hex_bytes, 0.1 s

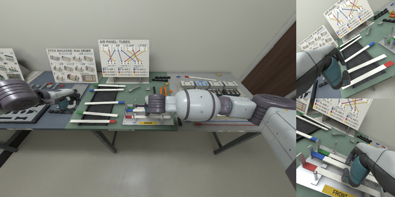R -10 569 400, -16 99 -1, 5 2 100, 5, tips 24 40 134, 27 74 135, 8 56 79. L -419 460 346, 0 100 0, 0 0 -100, 11, tips 24 -36 134, 26 -80 135, 9 -55 92. Base. Head 0 48. Camera 1437, 0 74 67, 100 0 0

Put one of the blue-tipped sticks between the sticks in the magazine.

7F37FE845800800800FFF800800800800800800800800800800800800800800800E6C800800800800800800800800800800800800800800
